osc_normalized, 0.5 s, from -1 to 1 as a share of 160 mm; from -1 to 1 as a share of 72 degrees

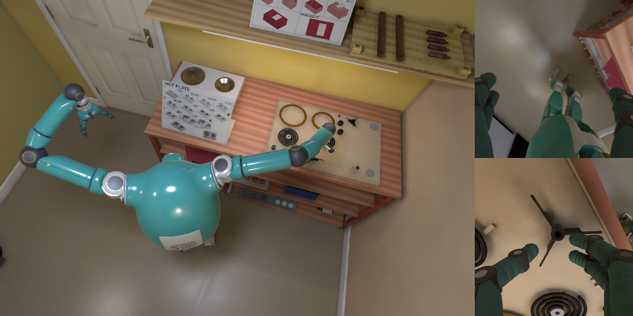R 163 -784 946, -1 0 -100, -54 84 0, 35, tips 0 -27 146, 12 26 147, -12 25 147. L 358 320 1198, 0 0 -100, 47 -88 0, 126, tips 0 75 145, 12 -74 147, -12 -74 147. Base. Camera -492 -159 2313, 45 -11 -89, -18 -98 3

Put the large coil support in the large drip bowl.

[-0.030, 0.004, -0.215, 0.000, 0.000, 0.000, 0.44, 0.000, 0.000, 0.000, 0.000, 0.000, 0.000, 0.000, 0.000, 0.000, 0.000, 0.000, 0.000, 0.000, 0.000, 0.000, -1.00, 0.000, 0.000, 0.000, 0.000, 0.000, 0.000, 0.000, 0.000, 0.000, 0.000, 0.000, 0.000]
